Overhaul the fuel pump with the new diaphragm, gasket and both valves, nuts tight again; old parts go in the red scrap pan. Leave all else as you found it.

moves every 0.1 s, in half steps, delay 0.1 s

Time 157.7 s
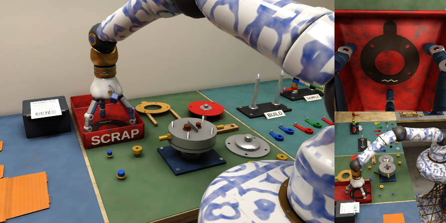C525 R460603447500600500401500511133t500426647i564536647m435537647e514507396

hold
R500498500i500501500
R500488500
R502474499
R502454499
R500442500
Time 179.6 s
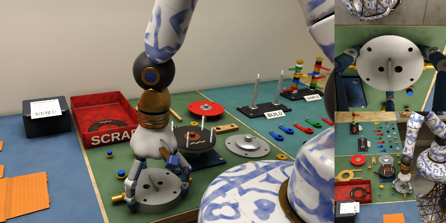C525 R495602377500600500401500512113t500435648i556531647m444531647e525464367

R500500500t500513501i481489500m520488500
Rt500499500i500500501m500500501
Ri501500500m499501500
Rt500499500i501501500m499501500
Rt500499500i501501500m499501500
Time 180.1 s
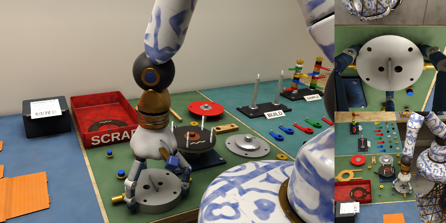C525 R495602377500600500401500512118t500432648i558533647m441533647e525464368

Rt500498500i502501500m498501500
Rt500492500i506504500m494504500
Rt500494499
Rm497503499
Ri501501499
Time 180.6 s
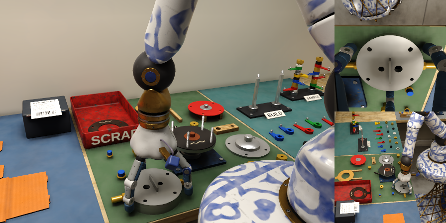C525 R495602377500600500401500512132t500426647i564536647m436537647e525464367

R500490500
R500472500
R503456501
R502448499
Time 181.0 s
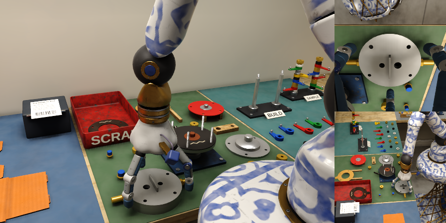C525 R495598377500600500401500512132t500426647i564536647m436537647e527462367

R500458500
R500480500
hold
R498500501
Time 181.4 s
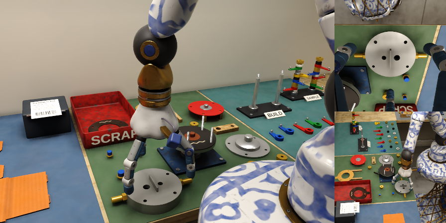C525 R495591377500600500401500512132t500426647i564536646m436537646e534458363

hold
R500496500t500507500i495497500m505497500
R500494500t500512500i490495500m510494500
R500490500t500512500i489494500m511494500
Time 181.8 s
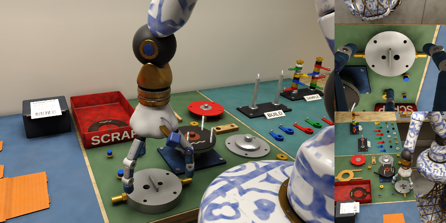C525 R495591377500600500401500512121t500432647i559534647m441534647e534458363

R500486500500498500500t500508500i489494500m511494500
R501482502500496500500t500504500i489494500m511494500
R502478503500496500500t500504500i489494500m511494500
R503474505500494500500t500505500i489494500m510494500
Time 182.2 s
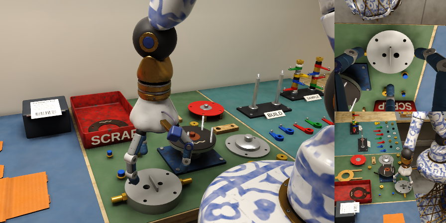C525 R495587377500600500401500510095t500440647i546527646m454527646e537456361

R505472508500494500500t500508500i489494500m510494500
R509470513500492500500t500509500i490494500m510494500
R511468517500490500500t500509500i490494500m510494500
R514468522500490500500t500509500i490494500m510494500
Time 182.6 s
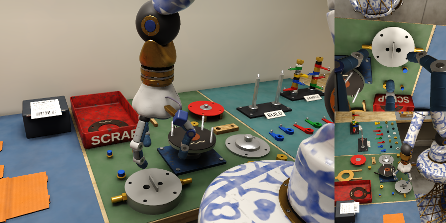C525 R496581379499600501400499505073t500449647i536521647m464521647e541454359

R516470525500490500500t500512500i490494500m510494500
R519472528499488498500t500512500i490494500m510494500
R521476532499486498500t500512500i490494500m510494500
R520480535500484500500t500512500i494497500m509495500
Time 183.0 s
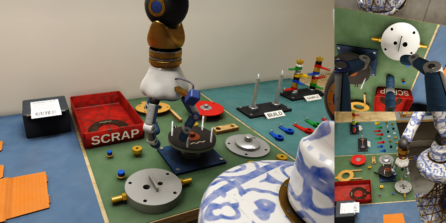C525 R501574386500600500400500495043t500464647i523513647m477513647e547451356

R522482533500484500500t500512500i495497500m504497500
R522484533500484500500t500512500i497498500m503498500e522500507
R523488535500482500500t500503499i493496498m506496498
R524492537500484500500t500502500i498499500m502499500
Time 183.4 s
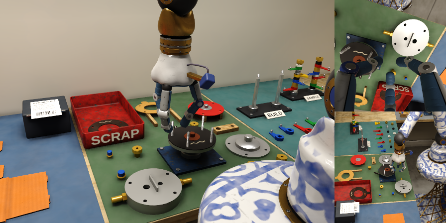C525 R505571393499600500401499484027t500477647i518510647m482510647e551451357

R522494538500486500500t500502499i498499499m502499499
R522496538500486500500t500509497i493496496m507496496
R524498537500486500500t500501500i501501500m499501500
R524502537502488499500t500501500i498499500m502499500
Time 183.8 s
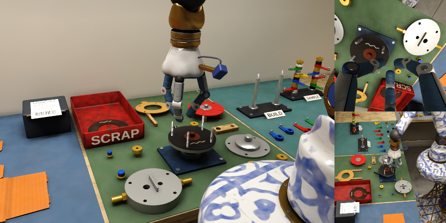C525 R510570401499600500404499473015t500482645i512507644m487507644e554452360

R524504537502490499500t500504498i494496497m506496497
R521508536500490500500t500500501i503502502m497502502
R521514532500492500500m495503502
R519518528502494499500
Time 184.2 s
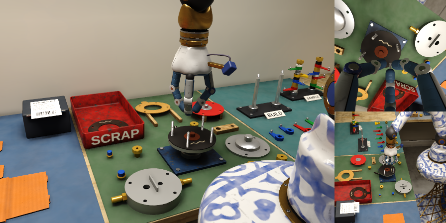C525 R515572409499600500406499465014t500483645i512507645m488507645e556453364

R514520522502494499500i503502501
R510522515
R505522508500498500500
R503532505500498500500
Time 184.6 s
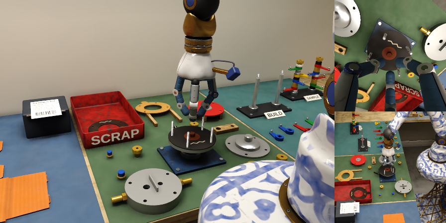C525 R518577413500600500408500461023t500481647i517510647m483510646e557457370

R501552502
R500558500
R499546498
R499528498
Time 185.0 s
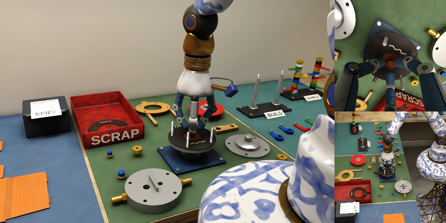C525 R518588413500600500408500461023t500481647i517510647m483510646e555461378

hold
hold
Rt500503500i498499500m502499500
Rt500505500i496498500m504498500
Rt500505500
